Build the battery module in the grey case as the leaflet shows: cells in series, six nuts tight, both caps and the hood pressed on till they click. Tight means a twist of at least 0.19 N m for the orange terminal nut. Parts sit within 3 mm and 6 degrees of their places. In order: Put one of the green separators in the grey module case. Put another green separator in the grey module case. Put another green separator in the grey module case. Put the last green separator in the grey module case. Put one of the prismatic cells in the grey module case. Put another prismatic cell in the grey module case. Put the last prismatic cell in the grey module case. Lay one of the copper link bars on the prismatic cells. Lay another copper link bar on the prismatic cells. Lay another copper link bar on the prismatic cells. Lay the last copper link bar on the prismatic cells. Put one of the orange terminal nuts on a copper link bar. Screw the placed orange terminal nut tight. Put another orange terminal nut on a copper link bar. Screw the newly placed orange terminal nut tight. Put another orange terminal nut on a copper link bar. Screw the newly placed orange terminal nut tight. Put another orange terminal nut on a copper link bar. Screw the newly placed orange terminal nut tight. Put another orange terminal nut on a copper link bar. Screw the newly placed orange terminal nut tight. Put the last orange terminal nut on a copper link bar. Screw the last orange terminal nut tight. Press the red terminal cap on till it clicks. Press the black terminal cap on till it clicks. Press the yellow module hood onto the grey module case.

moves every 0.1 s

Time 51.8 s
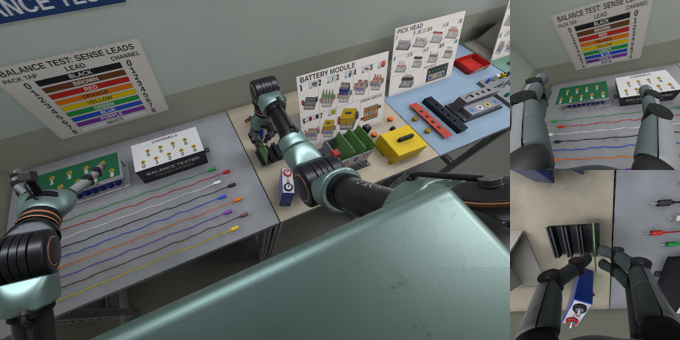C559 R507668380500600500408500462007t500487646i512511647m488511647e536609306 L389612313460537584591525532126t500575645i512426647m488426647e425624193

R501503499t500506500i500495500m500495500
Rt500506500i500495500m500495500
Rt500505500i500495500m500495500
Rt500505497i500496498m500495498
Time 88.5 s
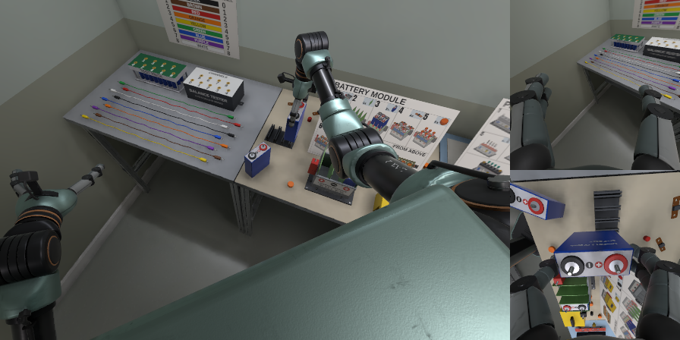C559 R537645395500600500539500592094t500443645i512554647m488554647e555600321 L388612313460537584591525532126t500575645i512426647m488426647e425624196

B460522500
B472515500
B483509500
hold
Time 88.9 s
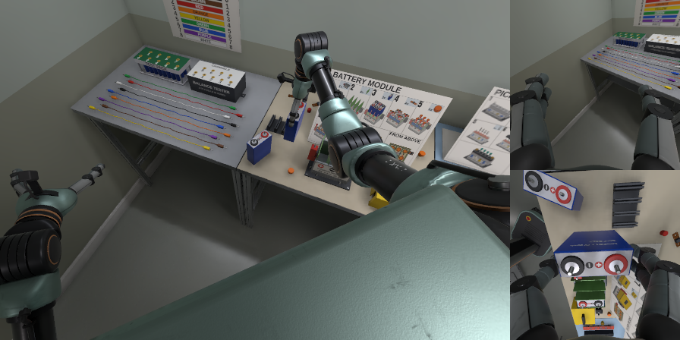C559 R537644395500600501539499592094t500443645i512554647m488554647e555600320 L388612314460537584591525532126t500575645i512426647m488426647e425624196

hold
hold
hold
hold
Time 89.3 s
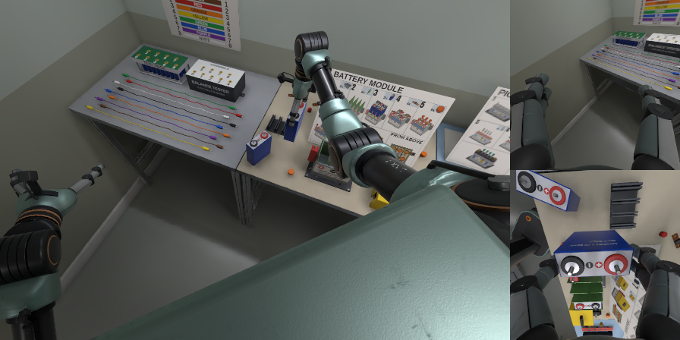C559 R537645394500600500539500592094t500443645i512554647m488554647e555600316 L389612313460537584591525532126t500575645i512426647m488426647e424624191

hold
hold
hold
hold
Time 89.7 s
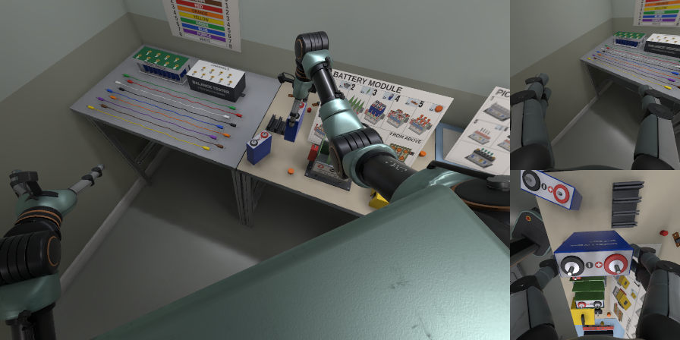C559 R537645394500600500539500592094t500443645i512554647m488554647e555600318 L389612313460537584591525532126t500575645i512426647m488426647e425624193

hold
R501486498
R503474495501500500500
R510464490505500500500
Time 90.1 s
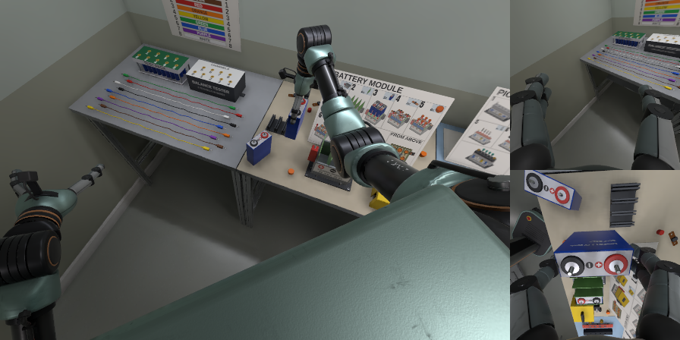C559 R538639393500600501539499592094t500443645i512554647m488554647e556600317 L389612313460537584591525532126t500575645i512426647m488426647e425624192

R518462485509500501500
R530468478510500501500
R540477473509500500500
R545489470503500499500
